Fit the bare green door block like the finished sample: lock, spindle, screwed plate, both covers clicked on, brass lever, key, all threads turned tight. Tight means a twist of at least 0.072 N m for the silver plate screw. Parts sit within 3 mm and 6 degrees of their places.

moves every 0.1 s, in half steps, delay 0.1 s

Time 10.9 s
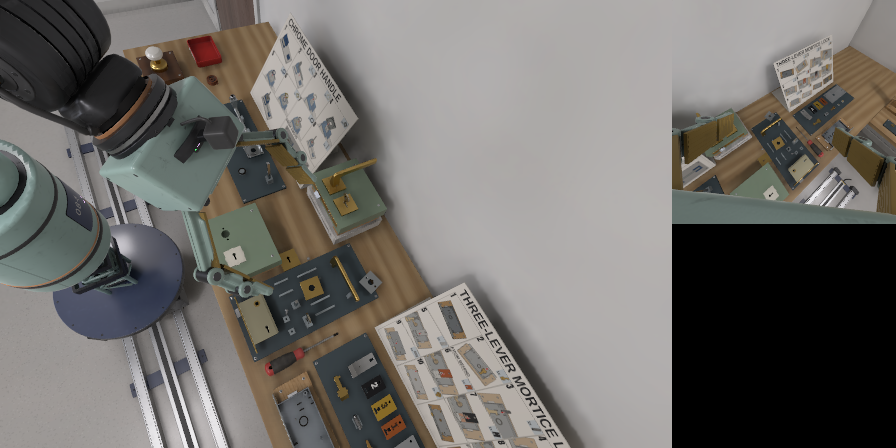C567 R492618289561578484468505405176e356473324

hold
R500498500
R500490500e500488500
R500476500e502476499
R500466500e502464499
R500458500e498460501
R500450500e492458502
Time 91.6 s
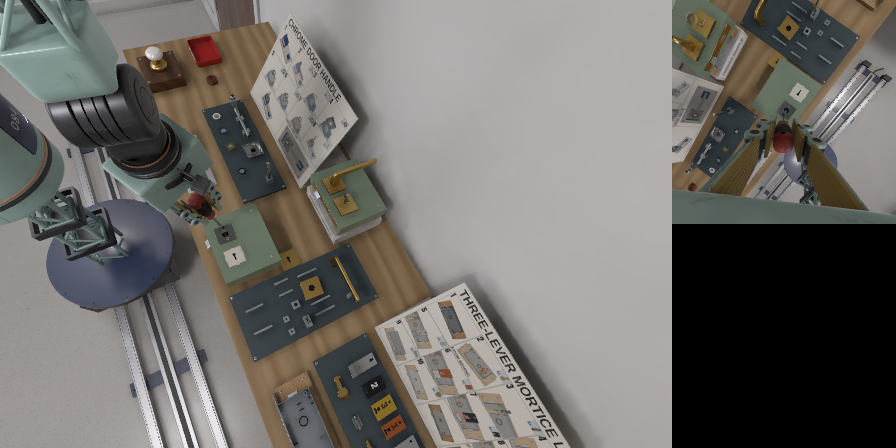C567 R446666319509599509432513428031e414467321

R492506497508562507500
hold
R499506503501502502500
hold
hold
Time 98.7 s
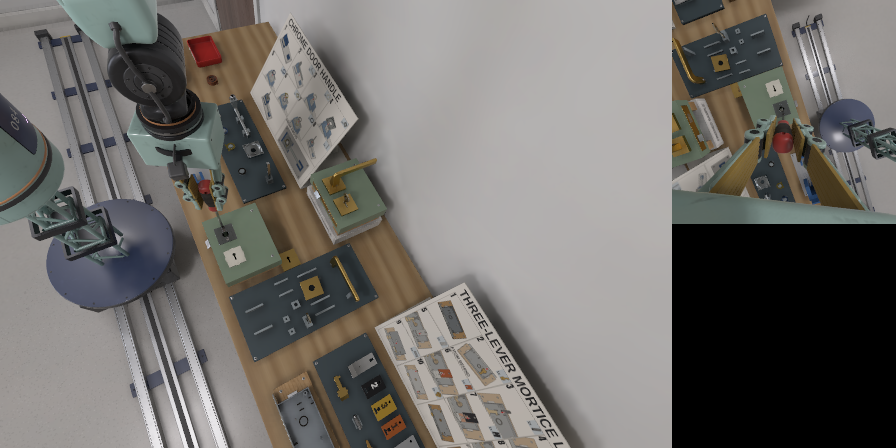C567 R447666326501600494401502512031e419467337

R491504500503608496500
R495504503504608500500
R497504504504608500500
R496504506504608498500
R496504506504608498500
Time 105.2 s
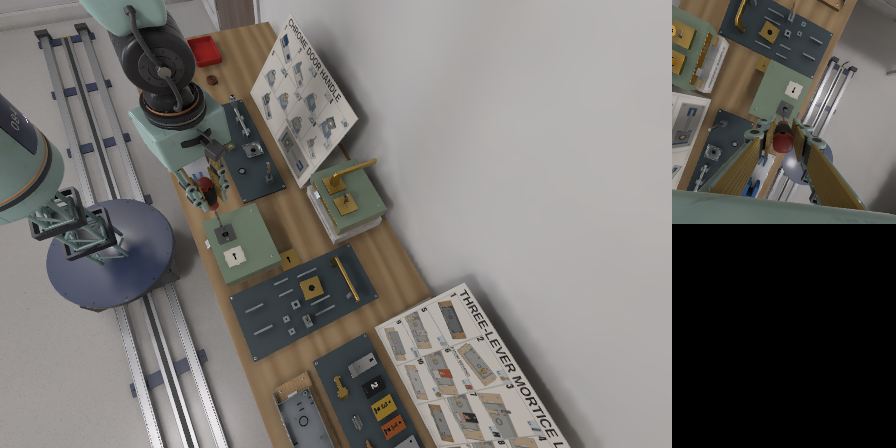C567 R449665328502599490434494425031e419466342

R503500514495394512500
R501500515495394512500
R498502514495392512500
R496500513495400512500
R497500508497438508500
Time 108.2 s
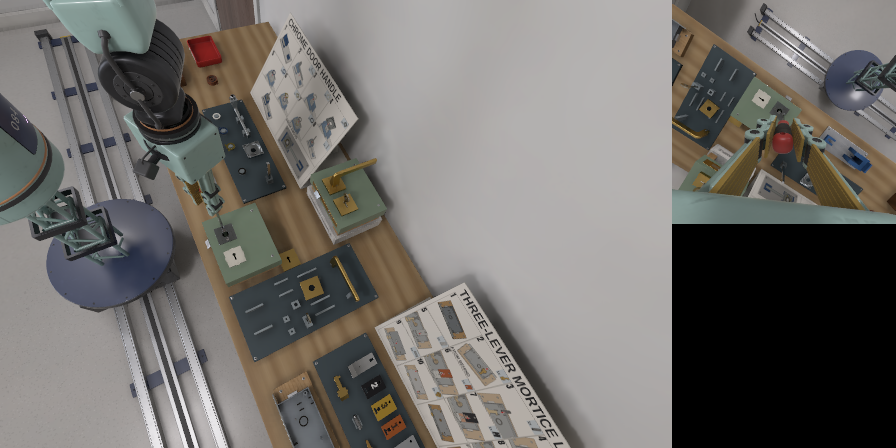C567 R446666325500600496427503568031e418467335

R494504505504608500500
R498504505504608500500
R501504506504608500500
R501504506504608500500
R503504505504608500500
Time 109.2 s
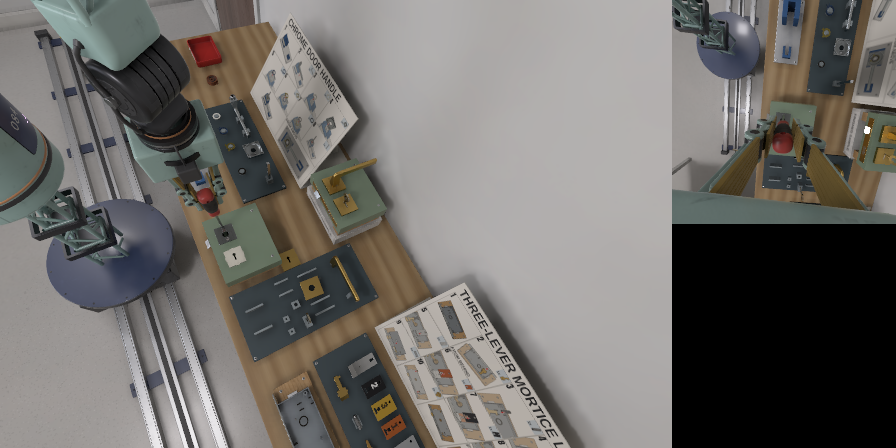C567 R447666327501600503595498532030e418468332

R507504492507610501500
R507504492505610502500
R505504488506610504500
R503504487506610504500
R502504486507610505500
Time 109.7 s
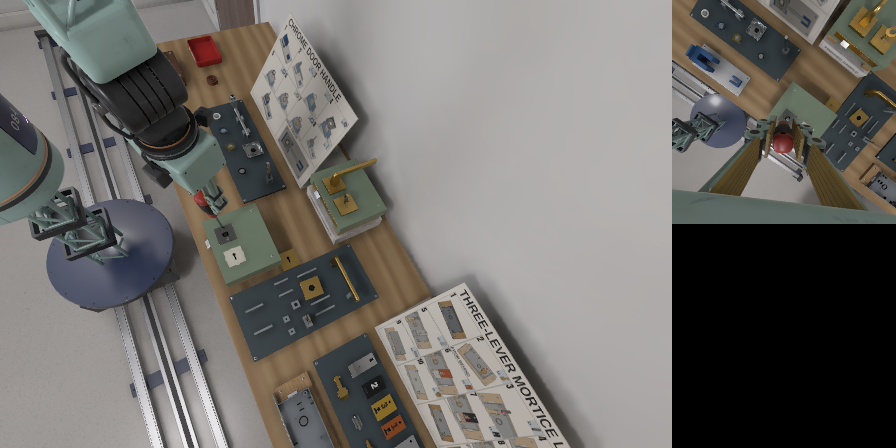C567 R449666325504600507575501434030e417468328

R499504485507610505500
R495504487507610505500
R493504486508610507500
R491506487509610509500
R489506488510610511500
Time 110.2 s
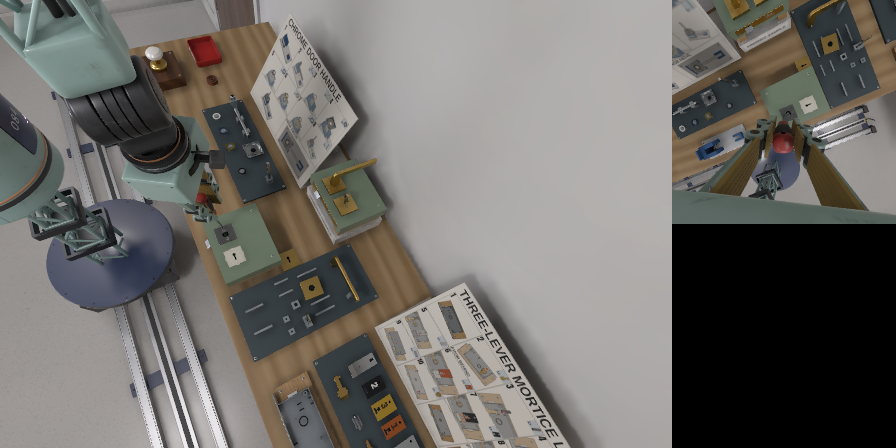C567 R449667321508599509478510403030e415468323

R487506491510608511500
R486506494512602510500
R490504498507562505500
hold
R499504503501500502500
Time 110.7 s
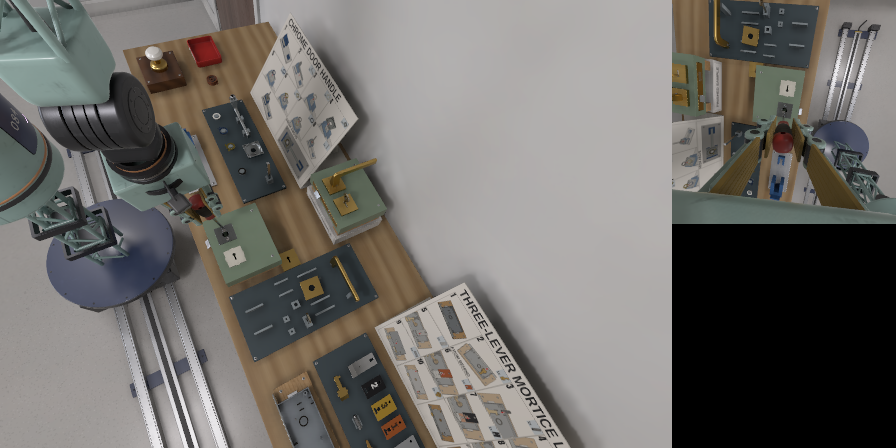C567 R446667318510599510410513459030e414468320

hold
hold
R499496503500492500500
R499490503497480499500
R504490507493444495500
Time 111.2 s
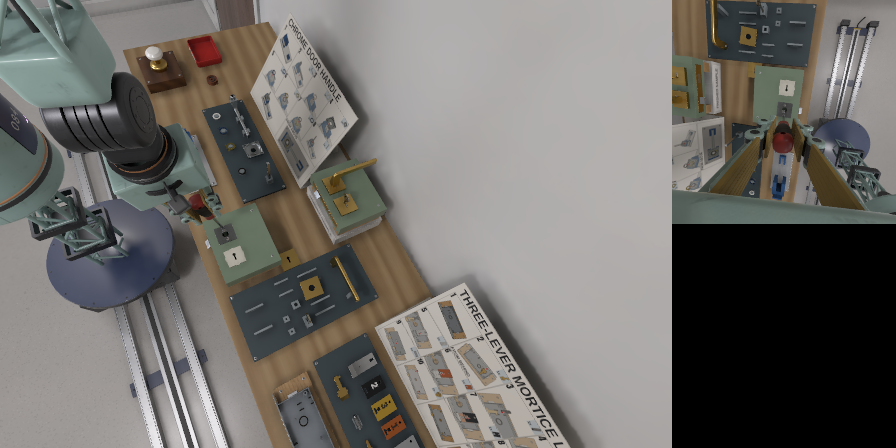C567 R446667319510599510410513458030e414468320

R509494509489408492500
R510496511489394492500
R510496511490392494500
R509498513490394494500
R505498515490392494500
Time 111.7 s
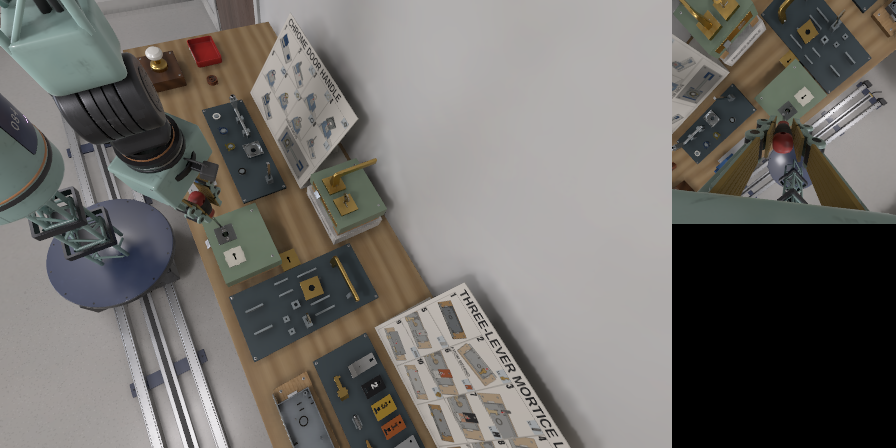C567 R448665321508599508470510405030e414467324

R501498515490392494500
R499498516492392493500
R498500514493392495500
R497500513492386497500
R496500511492390497500
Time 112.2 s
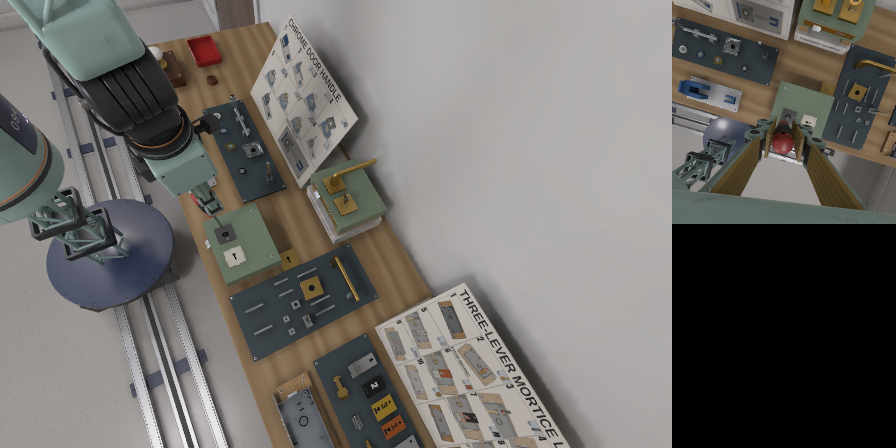C567 R448665325506600507567501426030e415466329

R493500508493392499500
R490500507495392498500
R491500505495394498500
R492502502495392498500
R494502501494394501500
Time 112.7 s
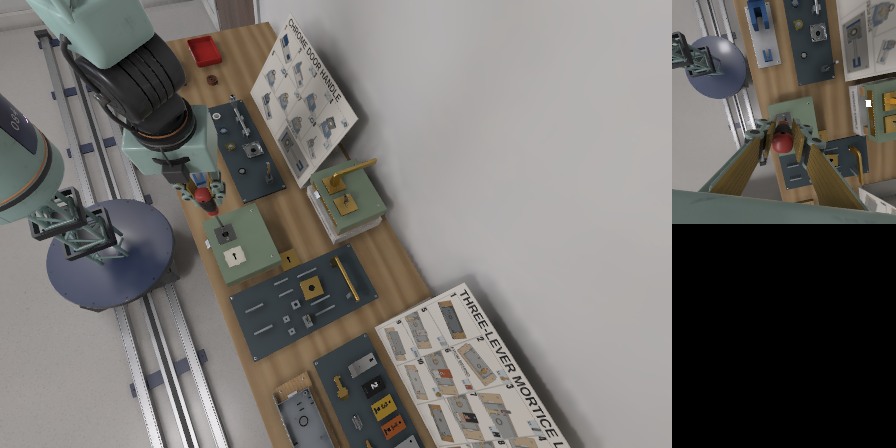C567 R447665327503600504598497522030e416466332

R493500499494394501500
R494500496494394501500
R495500496496394500500
R498500496496392502500
R500500496495390503500
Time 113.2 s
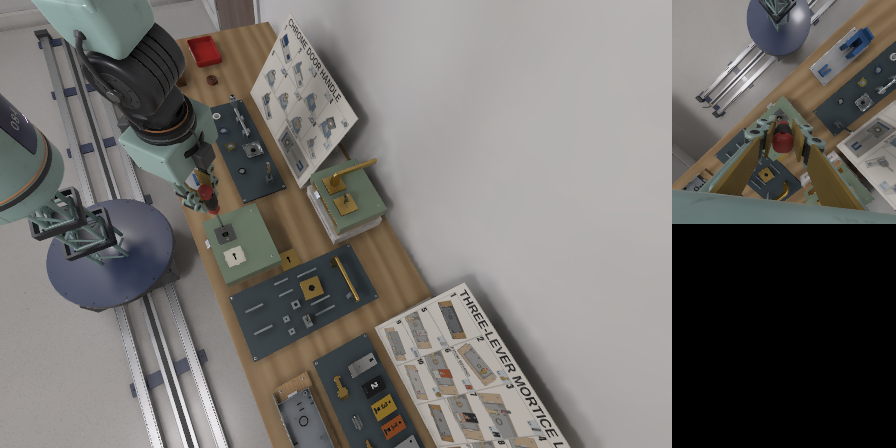C567 R445665327500600500531500595030e417466334

R504500494495390503500
R504500494496400502500
R503502496498440501500
R502504499
R502508499500506500500
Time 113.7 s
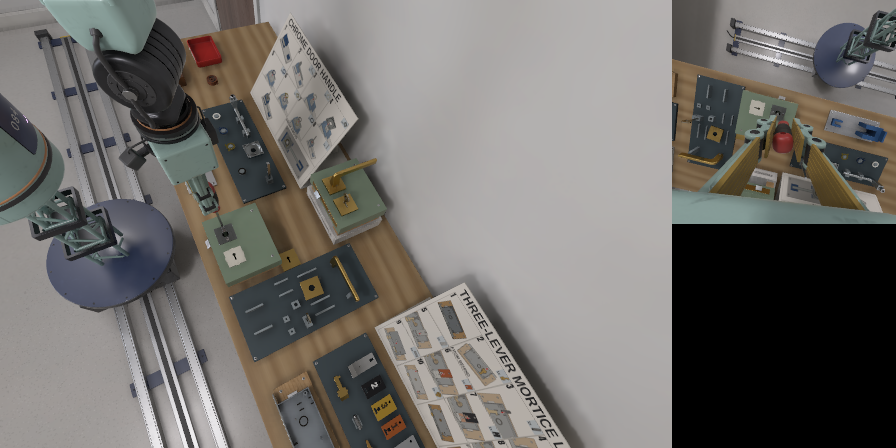C567 R446665326500600497444502583030e418467335

R500510500500522500500
R498510501502560499500
R497510504502594499500
R498510505504608498500
R501510506504612498500
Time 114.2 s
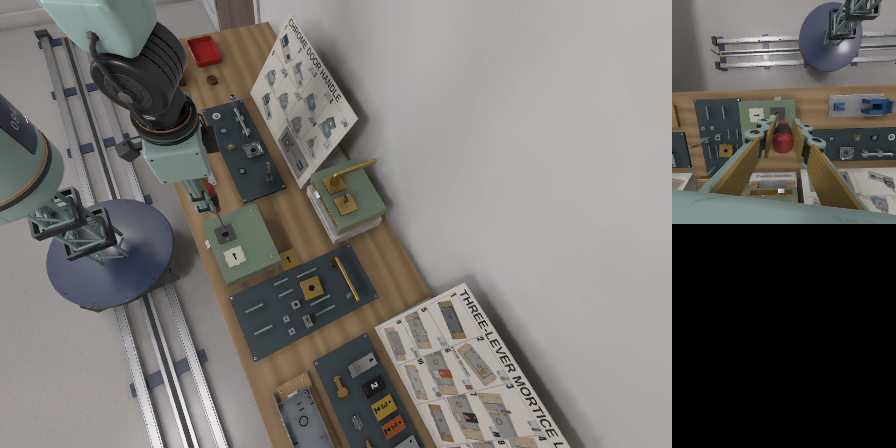C567 R445666326500600499482501598030e418467335

R503510505504612500500
R505510504505612502500
R506510504504612500500
R505510502504612500500
R509510500504612500500
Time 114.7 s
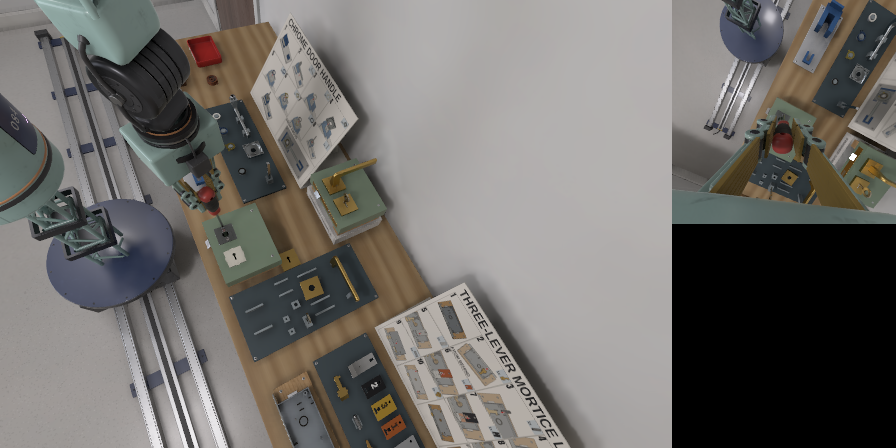C567 R446666327500600502577498564030e418467333

R510510497505612502500
R509510495507614501500
R509510491507614501500
R508510489505614502500
R507510487506614504500
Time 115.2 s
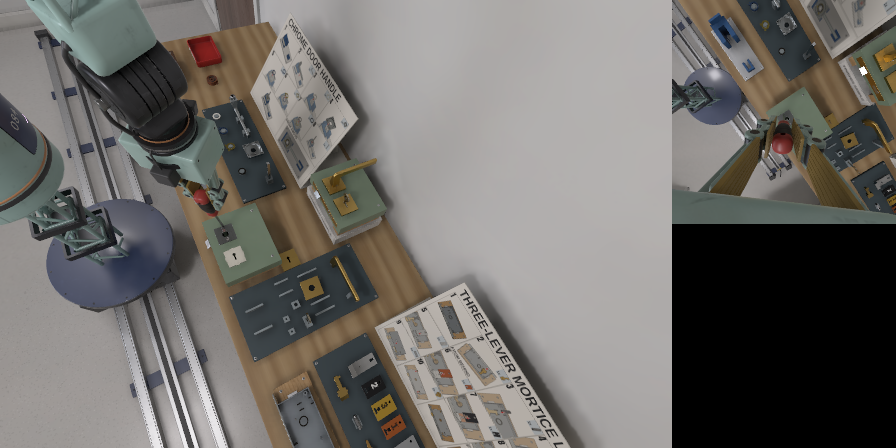C567 R448666326503600506593499463030e417467330

R504510487506616504500
R505510484506616504500
R503510483505612506500
R499510485503602505500
R499510489499564503500
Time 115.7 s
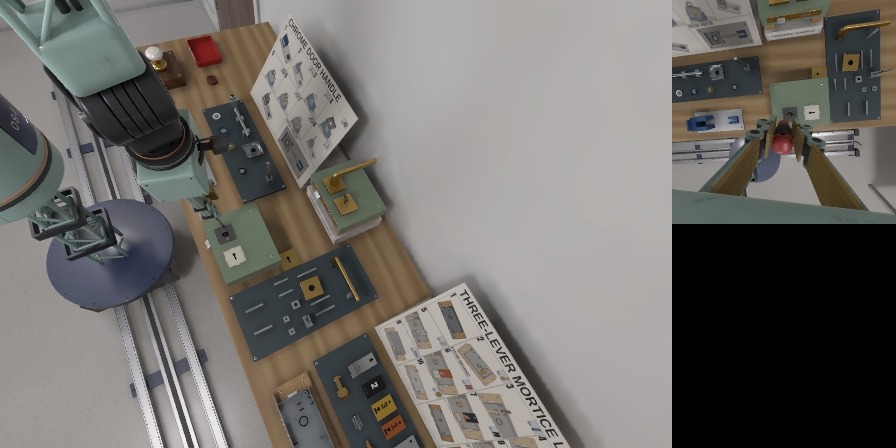C567 R449666323506599510512509401030e416468324

R500510496498524501500
hold
hold
R498498501496494500500
R497488504494482496500
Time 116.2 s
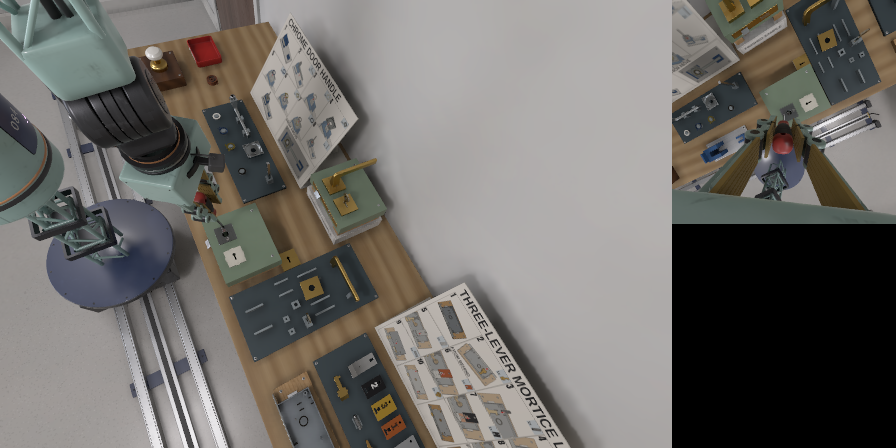C567 R448666322507599510483511402030e415468323

R498488510493446495500
R502494513491410496500
R503500514491394496500
R498500514491392496500
R496498513491390496500
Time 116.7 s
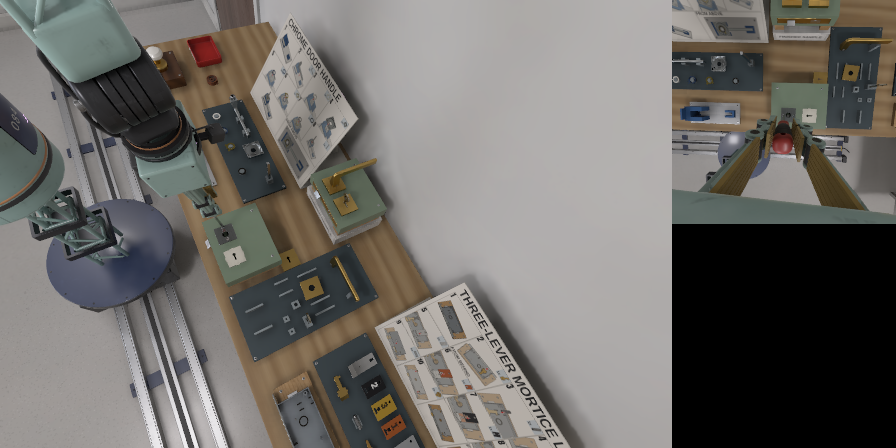C567 R449664324506600507543503410030e415466328

R495498512492392497500
R494502510493392499500
R493502508493390499500
R494502505493390499500
R492500502493392499500
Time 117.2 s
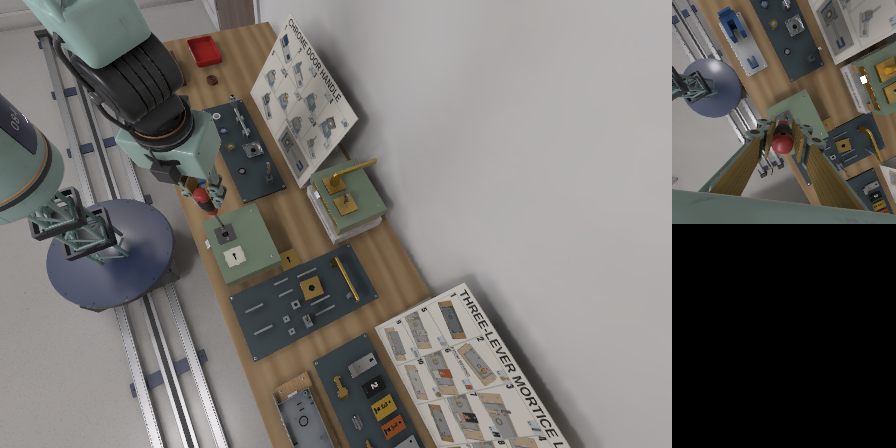C567 R447664327504600504600497494030e415466332

R491500500496394500500
R493500499496392500500
R495500498494390501500
R495500496494388501500
R497500495494388501500
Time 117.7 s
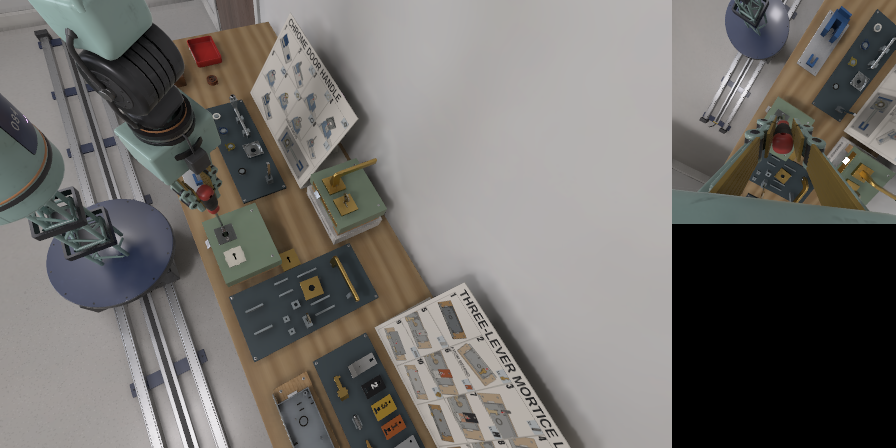C567 R445664327501600501554498584030e416465334

R499500494495390503500
R502500495495390503500
R504500495495388503500
R504498495495388503500
R507498496495390503500
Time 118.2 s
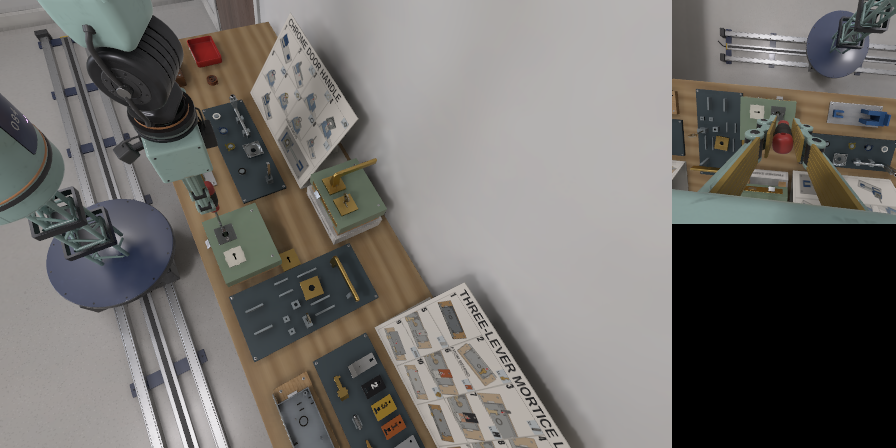C567 R445664326500600497451503587030e417466335

R508498498494390505500
R510500502494388505500
R512498505494390505500
R510498506494392505500
R509498509495392507500
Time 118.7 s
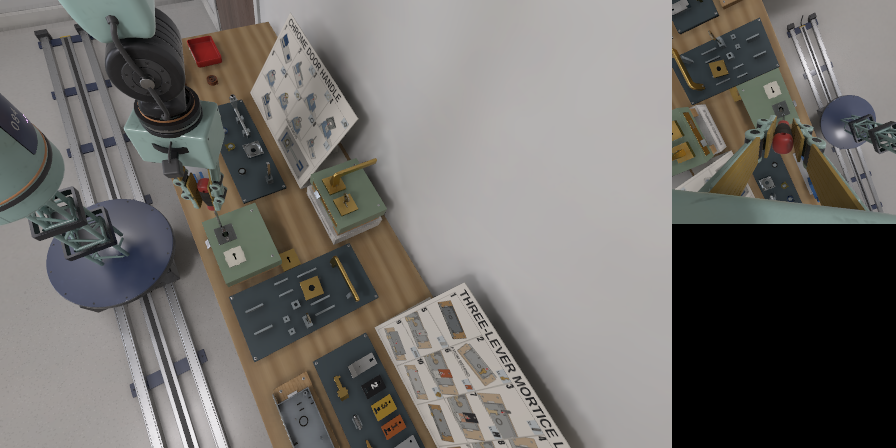C567 R448664326501600492400501498030e418466339

R509500509495392507500
R508500512496392509500
R505500515494392510500
R504500516494390510500
R503500514494390510500
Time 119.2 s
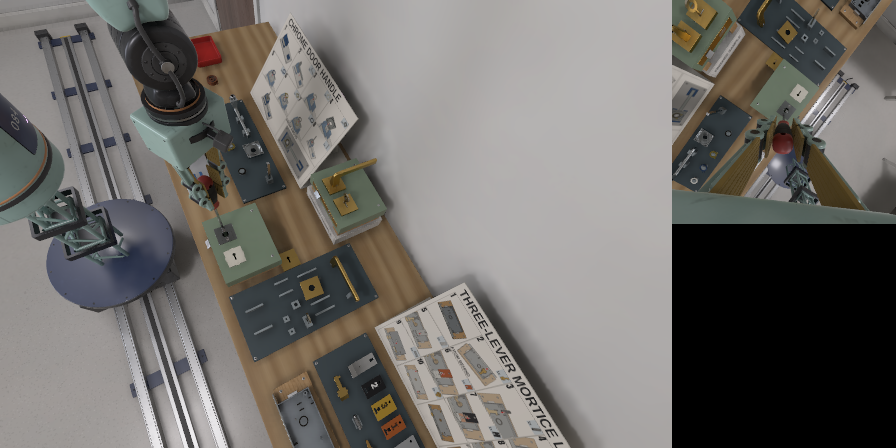C567 R450664329503599489452492412030e419466343

R500500513495392512500
R497502515496394513500
R496502513495404512500
R497502508496444506500
R497500504499484503500
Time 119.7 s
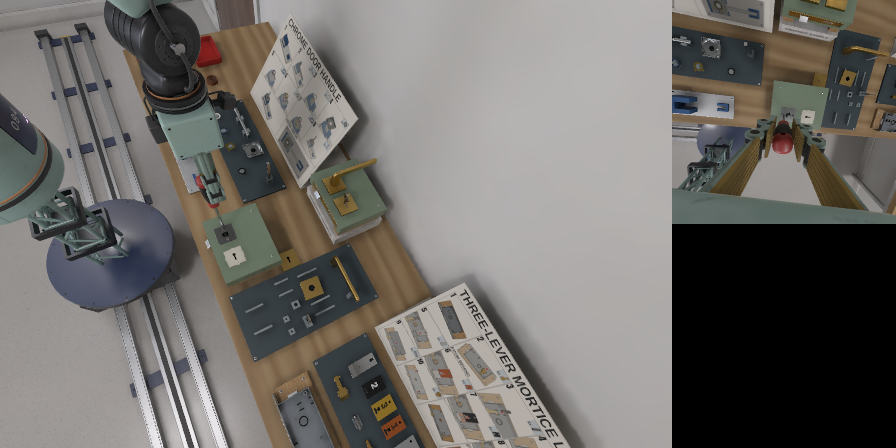C567 R450665333504599487551487415030e419466347

R497502499501498502500
hold
R500500500500500500500
hold
hold
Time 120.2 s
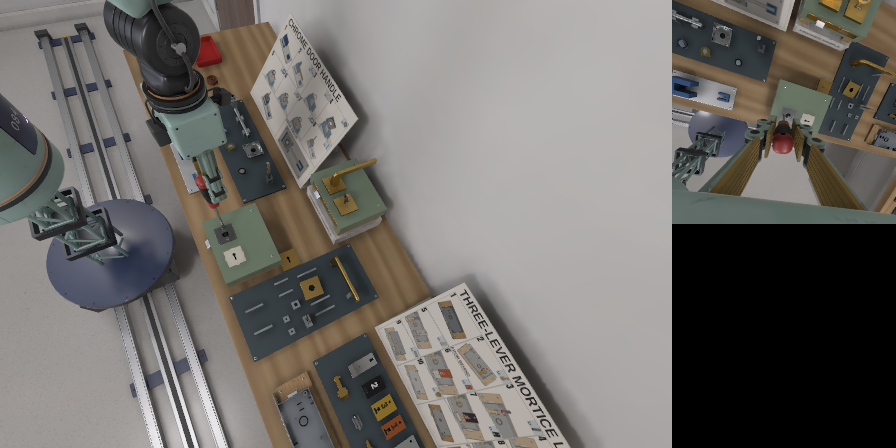C567 R449665333504599487558487419030e420466347

R500506500
R498512501499500503500
R500512500501504502500
R502510499502518499500
R504506494504552494500
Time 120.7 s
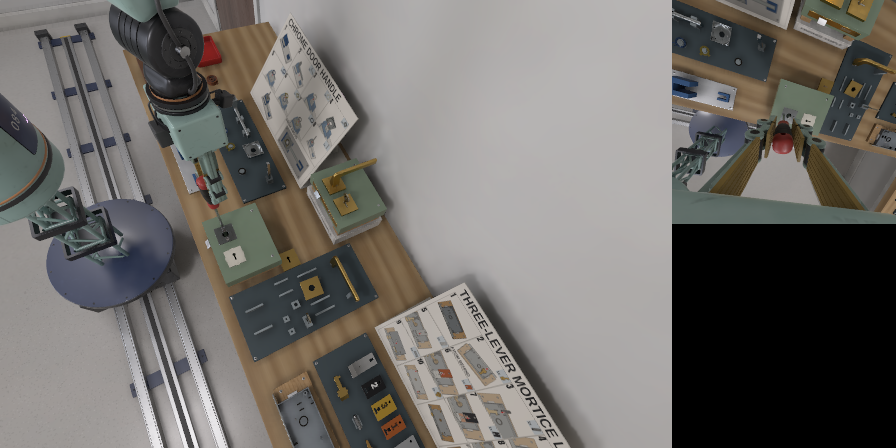C567 R449667333503599487557488419030e421468347

R505504488504588489500
R504504487505604488500
R503504485505608488500
R501504484505608488500
R501504484504606489500
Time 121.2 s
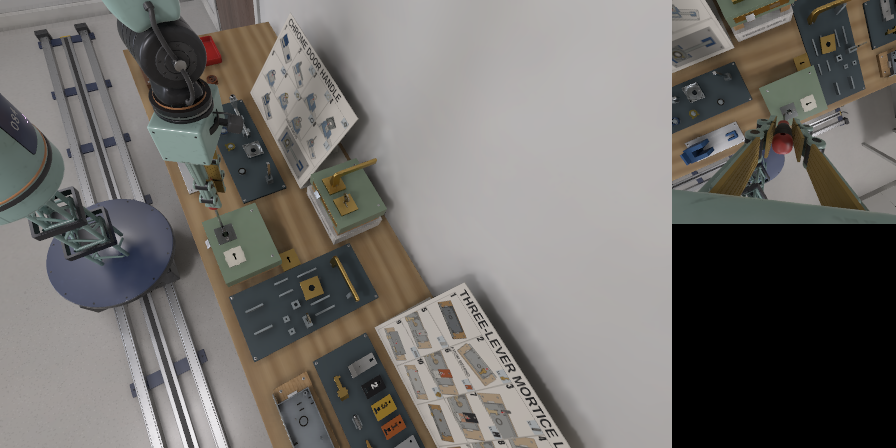C567 R450667330501599489482489402030e421468344

R499504485504606489500
R497504486503608492500
R495504487503608492500
R495502489504606494500
R493504490502606495500
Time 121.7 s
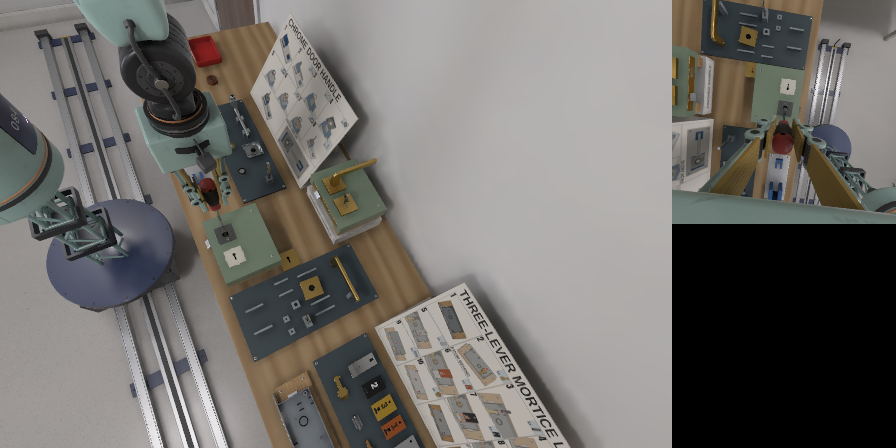C567 R449667327501600493406498465030e420468339

R492504493503608496500
R491504496503608496500
R492504497503606496500
R491504500504606498500
R494504501504608500500
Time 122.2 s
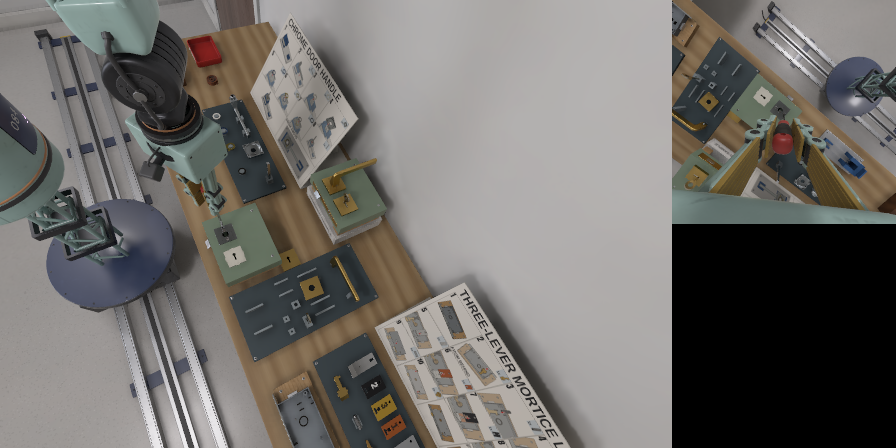C567 R447667325501600496421503561030e419468336

R494504501504608500500
R495504503504608498500
R496504505504608498500
R497504504504610500500
R500504504505610502500
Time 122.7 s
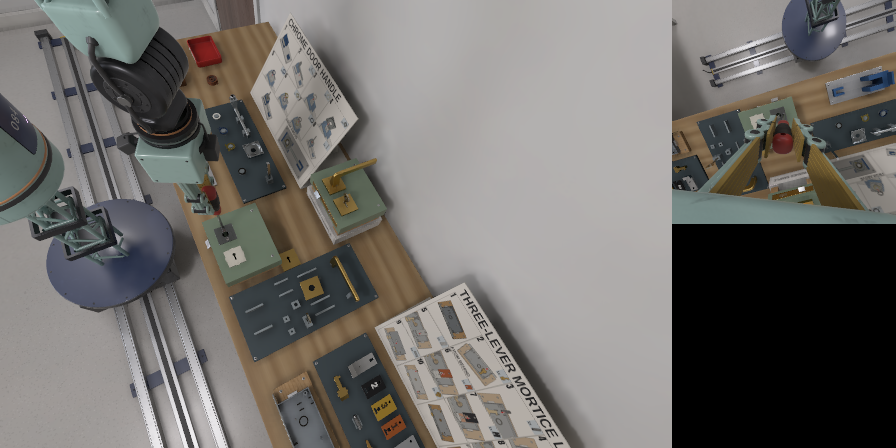C567 R446667326500600499508501600030e418468334

R502504504505604502500
R501504502503568501500
hold
hold
hold
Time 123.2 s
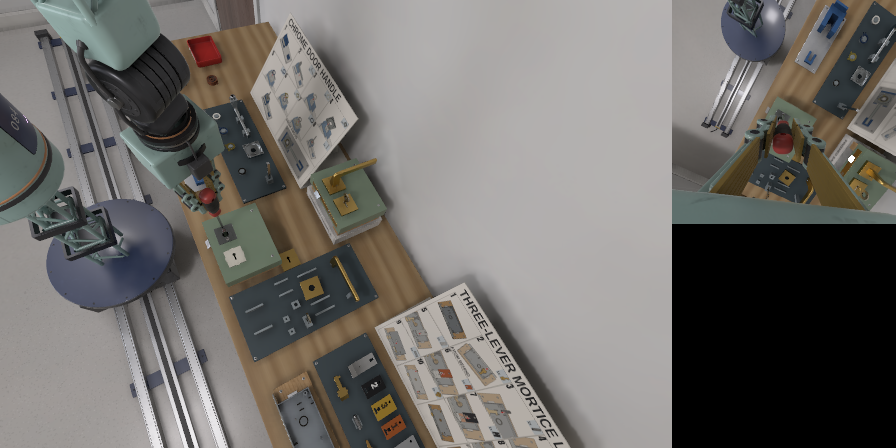C567 R446667327501600502567498574030e418468333

R497496499500502500500
R496486500499490498500
R493480499497452499500
R495480498496412500500
R498484496493398499500
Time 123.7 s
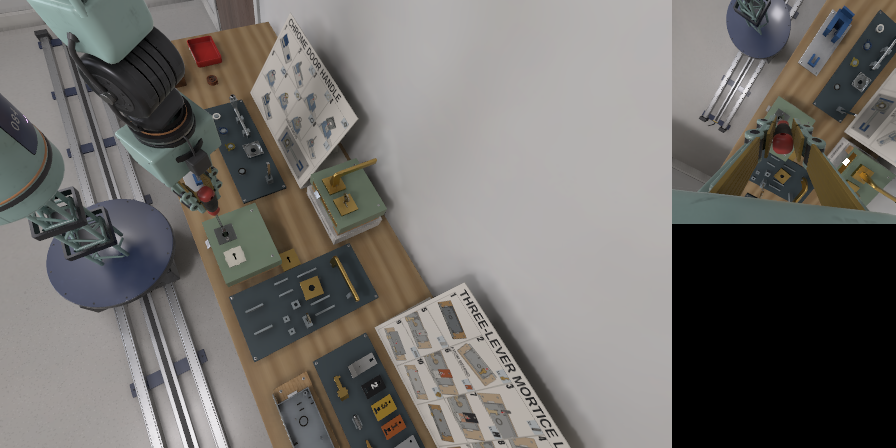C567 R445664327501600501555498583030e416465333

R496480497493398499500
R498478496493396499500
R504484494492398502500
R507492492493400504500
R508498489493398504500
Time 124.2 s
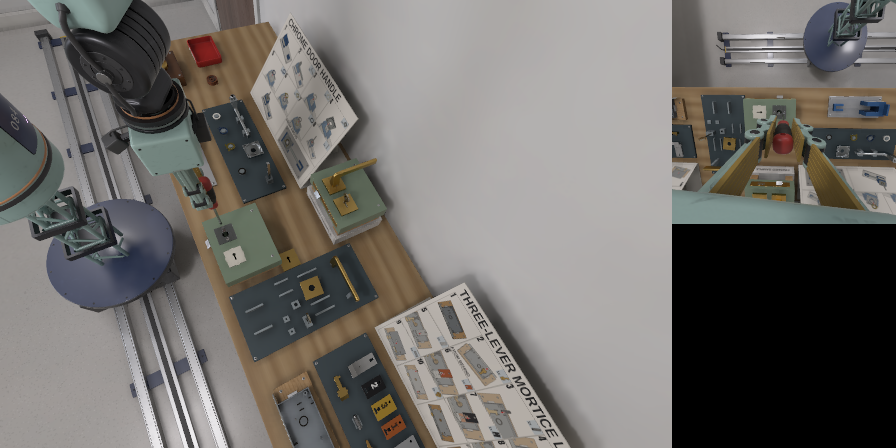C567 R445660326503600497460504591030e412461336

R512498487493398504500
R514498488491398505500
R514498488491398505500
R515500490491398505500
R514498493491398505500
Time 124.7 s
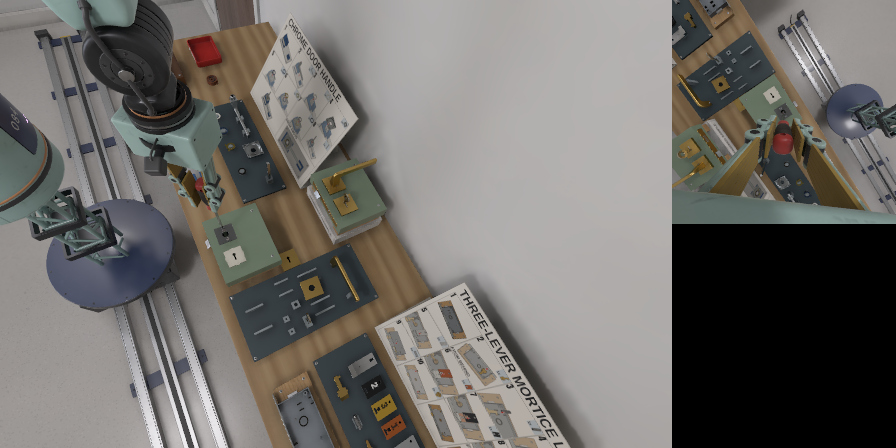C567 R448659323503600493401504516030e412462337

R513498495490398507500
R513498498490398507500
R512500501491398509500
R508504507492396511500
R505510511490396512500
